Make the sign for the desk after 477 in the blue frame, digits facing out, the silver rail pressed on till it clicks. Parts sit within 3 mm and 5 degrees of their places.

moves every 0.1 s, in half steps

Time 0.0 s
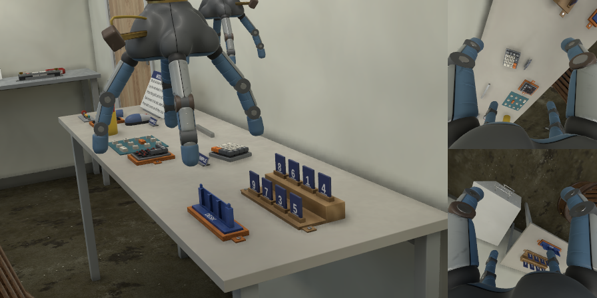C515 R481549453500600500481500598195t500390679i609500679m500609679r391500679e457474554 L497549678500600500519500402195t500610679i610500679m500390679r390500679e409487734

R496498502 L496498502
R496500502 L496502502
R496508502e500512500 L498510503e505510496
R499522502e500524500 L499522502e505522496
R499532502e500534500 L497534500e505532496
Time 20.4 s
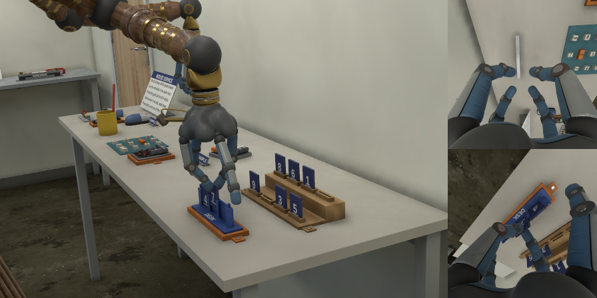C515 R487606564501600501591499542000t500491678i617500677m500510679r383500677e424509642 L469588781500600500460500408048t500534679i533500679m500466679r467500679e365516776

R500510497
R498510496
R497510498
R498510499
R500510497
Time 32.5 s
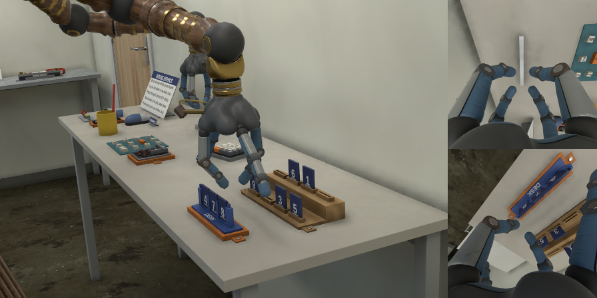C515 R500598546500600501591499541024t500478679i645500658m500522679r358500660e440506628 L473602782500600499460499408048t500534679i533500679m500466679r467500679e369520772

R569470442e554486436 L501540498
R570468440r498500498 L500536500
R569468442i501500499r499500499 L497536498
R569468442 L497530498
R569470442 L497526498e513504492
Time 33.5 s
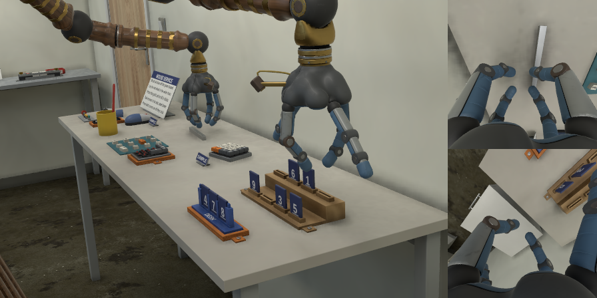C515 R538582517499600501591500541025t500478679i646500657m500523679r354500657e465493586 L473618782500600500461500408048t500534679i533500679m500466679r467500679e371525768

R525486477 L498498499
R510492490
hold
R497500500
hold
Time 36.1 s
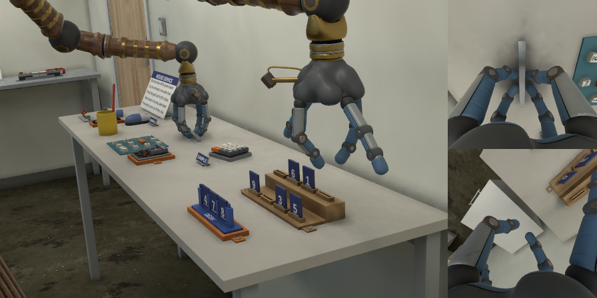C515 R543580513500600501591499541025t500478679i646500657m500523679r354500657e466492581 L463625769500600500454500411029t500524679i525500679m500474679r475500679e360533766

Lt500495500i495500500m500505500r505500500
Lt500495500i495500500m500505500r505500500
Lt500501500i499500500m500501500r505500500
Lt500498498i496500498m500504498r503500498
Lt500493496i490501495m500509495r508500495
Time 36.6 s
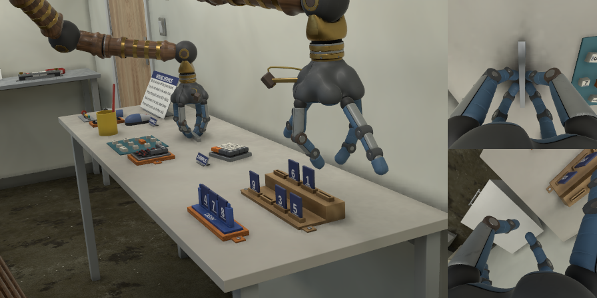C515 R543580513500600501591499541025t500478679i646500657m500523679r354500657e466492581 L463624769500600500454500411023t500521679i522500679m501478679r480500679e360533766

Lt500489494i485501492m499514492r513499492
Lt500489495i485501492m499515492r514499493
Li486503492m498513493
Lr511497494
hold
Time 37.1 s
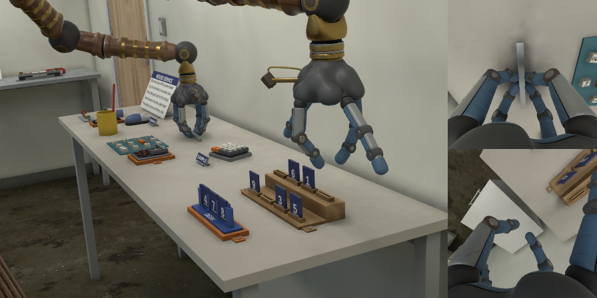C515 R543580513500600501591499541025t500478679i646500657m500523679r354500657e466492581 L463625769500600500454500411017t500518678i519498678m502481677r483502677e360533766

L499498502i486505493r511496494
hold
hold
Li486506492m497512493r510495494
hold
L500490497
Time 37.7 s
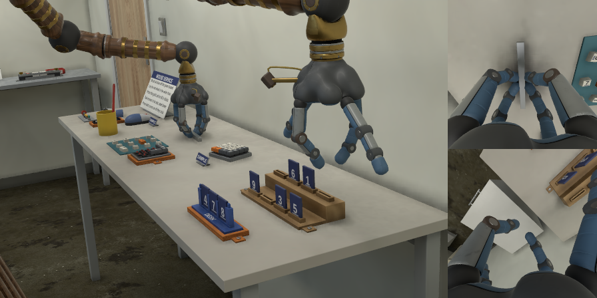C515 R543580513500600501591499541025t500478679i646500657m500523679r354500657e466492581 L463625769500600500454500411017t500518678i519498678m502481677r483502677e360533766

L500476497i486507492m496512494r510494494
L498452499e503480512
L497426498e500472520
L498416496e501470521
L499420492i486508493r510493495e507474518
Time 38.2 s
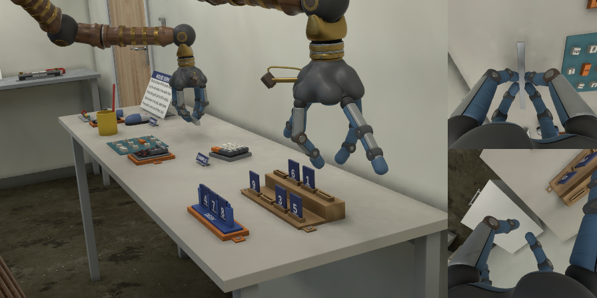C515 R543580513500600501591499541025t500478679i646500657m500523679r354500657e466492581 L463608769500600500454500411017t500518678i519498678m502481677r482501677e359528770

L499432484500498500500e510478513
L501444476
L503458462t501491495i486509492m495512494
L504470448499498502500
L505480434
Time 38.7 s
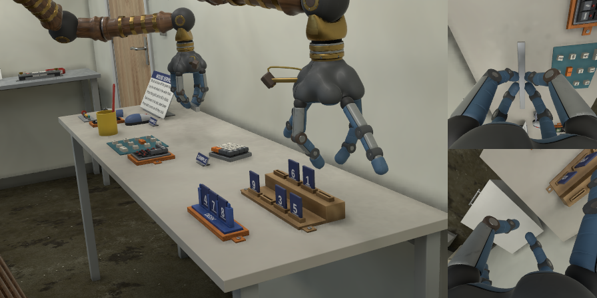C515 R543580513500600501591499541025t500478679i646500657m500523679r354500657e466492581 L464596759500600500456500410017t500518678i519499678m502481678r482501677e359525772

L509490419e531508486
L510496407500498500500e536512482
L511498400e538516476
L509498396t501491495i486510492m494512494r510492495e542518471
L509498396e543518470
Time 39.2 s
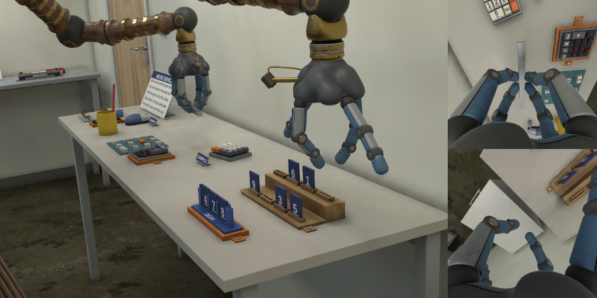C515 R543580513500600501591499541025t500478679i646500657m500523679r354500657e466492581 L467595735500600500457500410018t500518678i519499678m502481678r482501677e367529766

L509498396500498500500e547518468
L510498397e549516465
L512498396e551516463
L509498396e553514460
L509498399498498499500e553512457
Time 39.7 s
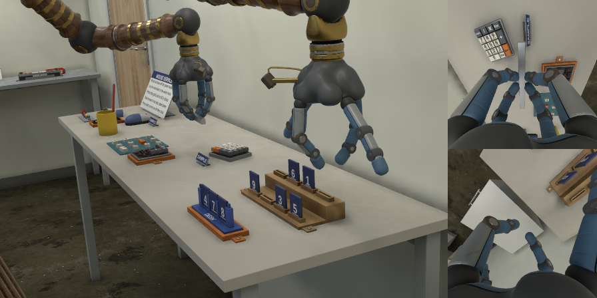C515 R543580513500600501591499541025t500478679i646500657m500523679r354500657e466492581 L471595703500600501458501409018t500518678i519499678m502481678r482501677e380534757

L510498397t501491495m493512494r510491495e552512454
L509500396t501491495e556512450
L509498396500498500500t501491494r510491494e557508448
L509498399t501491495e557506445
L509498399t501491495m492512493e554506443
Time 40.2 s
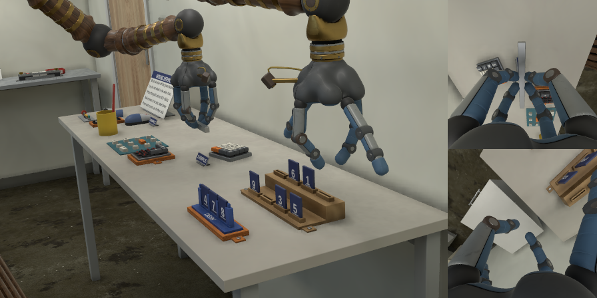C515 R543580512500600501591499541025t500478679i646500657m500523679r354500657e466492581 L474595675500600501459501409018t500518678i519499678m501481678r482501677e394536743

L509500399498500499500t501491495e553504440
L510498397498498499500t501491495e554500438
L509498399t501491495e554498436
L509498399t501491495e551496433
L509498399t501491495e548494431
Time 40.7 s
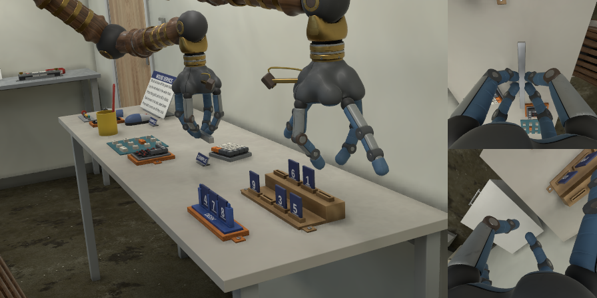C515 R543580512500600501591499541025t500478679i646500657m500523679r354500657e466492581 L478595646499600501460500408018t500518678i519499678m501481678r482501677e409537726

L509498399498498499500t502491495e547490428
L509498399t502491495e546488427
L509498399t502491495e543486424
L508498400t502491495m491512493e539484422
L509496402498498496500t502491495e536482419
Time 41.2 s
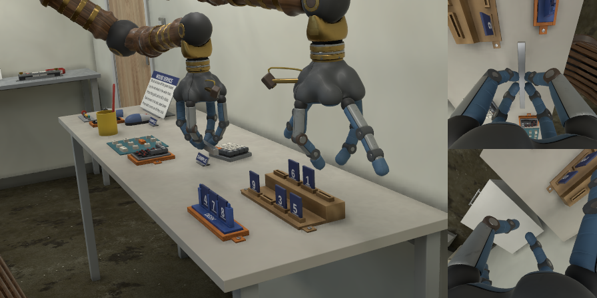C515 R543580512500600501591499541025t500478679i646500657m500523679r354500657e466492581 L480595620499600501461500408018t500518678i519499678m501481678r482501677e421533704

L511496400t502491495e533480417
L509498402498498499500t502491495m491512494e532476411
L509498402t502491495e529474409
L511498400t502491495e525472408
L509498402t502491495e520468405
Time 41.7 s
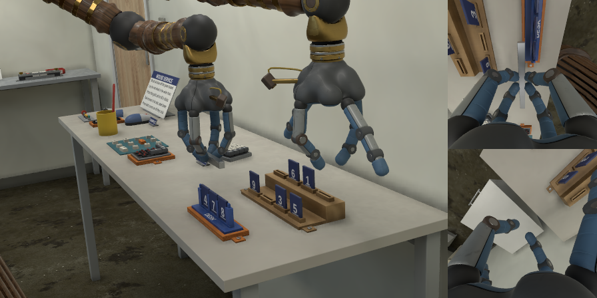C515 R543580512500600501591499541025t500478679i646500657m500523679r354500657e466492581 L484596588499600501463500407018t500518678i519499678m501481678r482501677e429526679

L510498404498498496500t502491495m491512493e515466404
L509502412t502491495
L507510425t502491495
L506518442498498499500t502491495
L505526461t502491495
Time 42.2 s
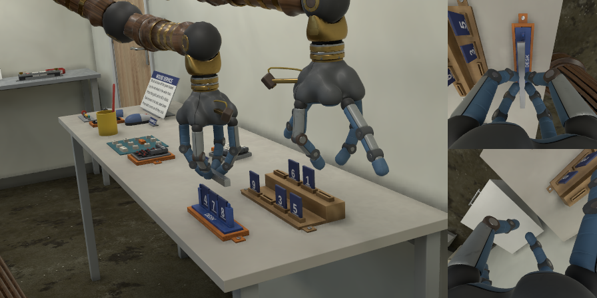C515 R543580512500600501591499541025t500478679i646500657m500523679r354500657e466492582 L486599566499600501465501406018t500518678i519499678m501481678r482501677e430519655

L504530478t502491495
L503532492t502491495
L500524500t502491495
L498508503t502491495
Lt502491495
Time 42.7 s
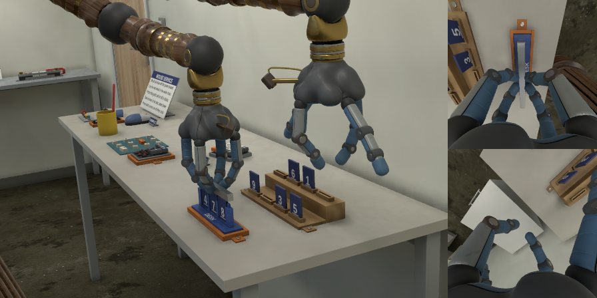C515 R543580512500600501591499541025t500478679i646500657m500523679r354500657e466492582 L487605563500600500465500406018t500518678i519499678m501481678r482501677e428519649

Lt502491495
Lt502491495
Lt502491495
Lt502491495
L496498505t502491495
Lt502491495
L496498505t502491495
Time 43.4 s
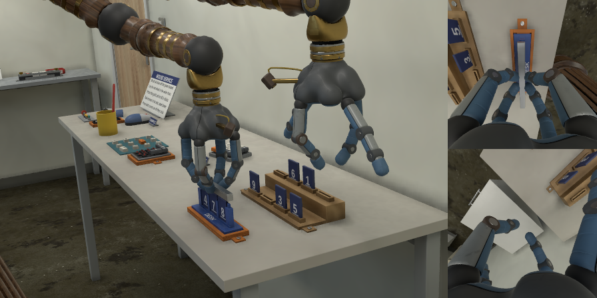C515 R543580512500600501591499541025t500478679i646500657m500523679r354500657e466492582 L487606564500600500465500406018t500518678i519499678m501481678r482501677e428520650

Lt502491495
Lt502491495
Lt502491495
L497498500t502491495
L497500498500502497500t502491495
L497504498t502491495
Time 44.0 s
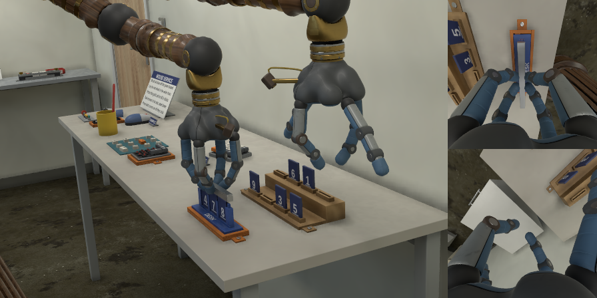C515 R543580512500600501591499541025t500478679i646500657m500523679r354500657e466492582 L487606563501600500464501407018t500518678i519499678m501481678r482501677e428520649

L496506502500502500500t502491495
L496506502t502491495
L496508502t502491495
L496508502t502491495
L499508502t502491495
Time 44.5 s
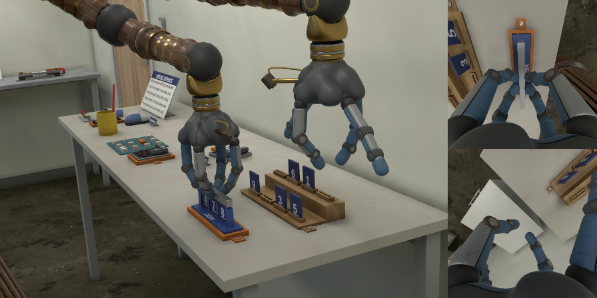C515 R543580512500600501591499541025t500478679i646500657m500523679r354500657e466492582 L487609563501600500463500407018t500518678i519499678m501481678r482501677e427520648

L499506502t502491495
L496506502t502491495
Lt502491495
L498498503t502491495
Lt502491495
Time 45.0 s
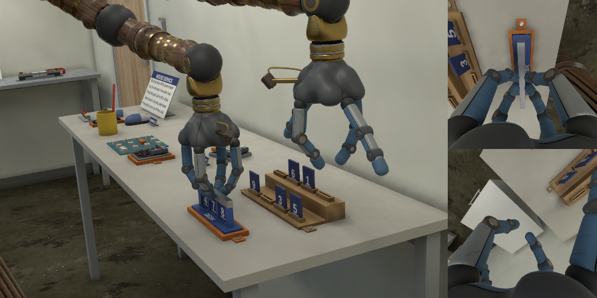C515 R543580512500600501591499541025t500478679i646500657m500523679r354500657e466492581 L487609563501600500463500407018t500518678i519499678m501481678r482501677e427520648

Lt502491495
L496498502t502491495
Lt502491495
Lt502491495
Lt502489494i483510490m491516491r514491492
L496504502t502482489i474510482m491525484r523491485
L498508503t502480488i471510480m491527482r525491483
L498512503t502481488
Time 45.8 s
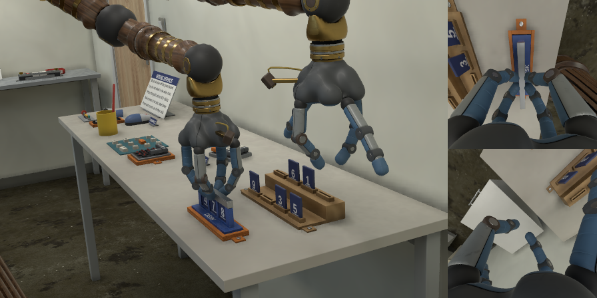C515 R543580512500600501591499541025t500478679i646500657m500523679r354500657e466492582 L487610563501600500463500407016t500517677i518498677m501481677r483501677e427521648

L498516503t502481488
L498520503t502481488i472511481
L498522503t500482489i472502482m499528482r526499483
hold
hold
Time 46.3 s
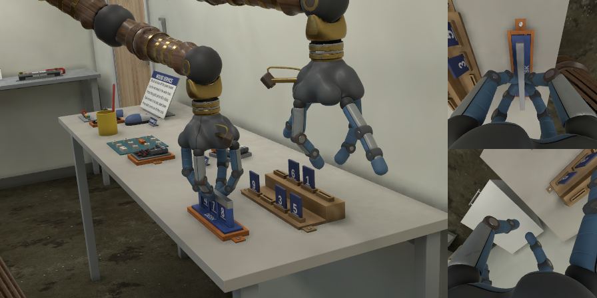C515 R543580512500600501591499541025t500478679i646500657m500523679r354500657e466492581 L487611563501600500463500407013t500515676i516494676m504483676r487504674e426521647

hold
hold
L498510506t500487493i480504488m496520488r516497490
L498504506t500496498i493502497m499507497r506499497
L498500506t500501500i501500500m500499500r499500500
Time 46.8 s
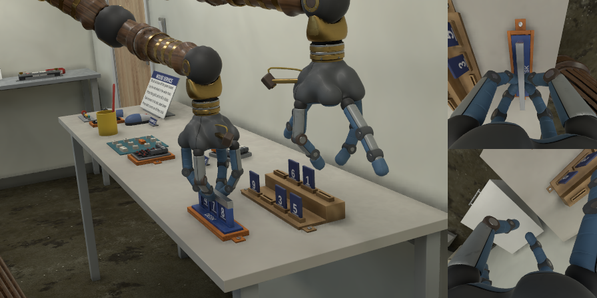C515 R543580512500600501591499541025t500478679i646500657m500523679r354500657e466492581 L487610563501600500463500407014t500516676i517494676m505482676r487505675e427521647

L499496504
L498484503t500501499i501500499m499499499r498499499
L495466504t500502499i501500499m499498499r498499499
L489450504t500506500i506502500m498494500r492498501
L478444503t500514502i514504502m497486502r484497503
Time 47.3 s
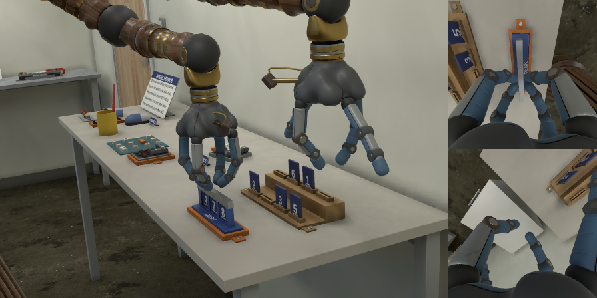C515 R543580512500600501591499541025t500478679i646500657m500523679r354500657e466492582 L486603564501600500463500407025t500522676i522495676m504477676r481503675e428521651

L451448505t500519503i519505503m497481503r479497504e507504530
L424452507t500519502i519504502m497481502r478498503e501516541
L410458509i513502501e494524538
L411464508e489524527
L430474507t500502500i503501500e491516516
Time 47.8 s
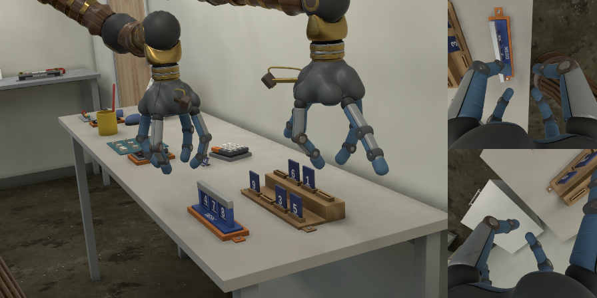C515 R543580512500600501591499541025t500478679i646500657m500523679r354500657e466492581 L465591565502600500463500407068t500544679i543499679m500456679r457501678e427527662

L454486505i502501500r498499500
L476492502m500499500
hold
hold
hold
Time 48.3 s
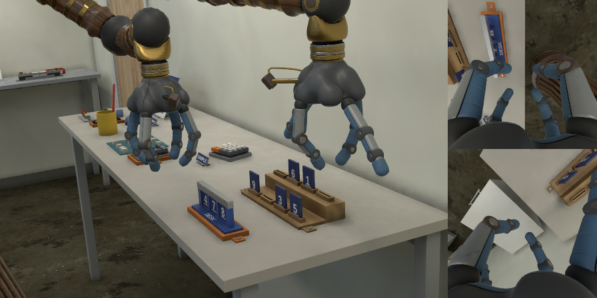C515 R543580512500600501591499541025t500478679i646500657m500523679r354500657e466492581 L461589565501600500463501407069t500544679i545500679m500455679r455500678e426528664

hold
hold
hold
hold
hold
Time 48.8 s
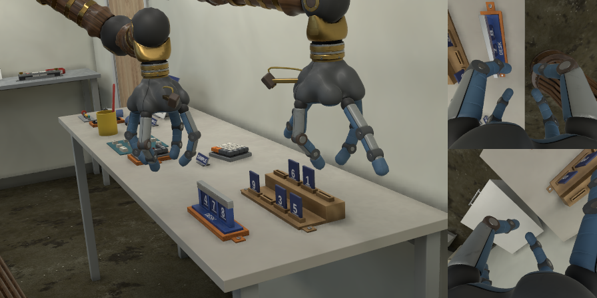C515 R543580512500600501591499541025t500478679i646500657m500523679r354500657e466492581 L461589565501600500463501407069t500544679i545500679m500455679r455500678e426528664

hold
hold
hold
hold
hold
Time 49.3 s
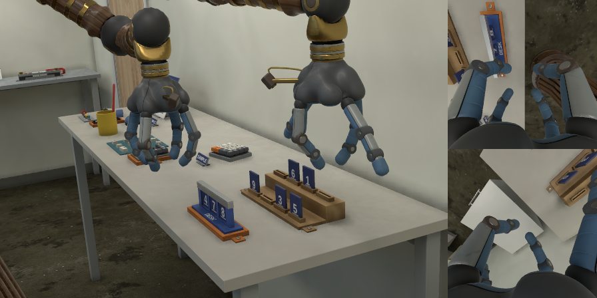C515 R543580512500600501591499541025t500478679i646500657m500523679r354500657e466492581 L461589565501600500463501407069t500544679i545500679m500455679r455500678e426528664

done
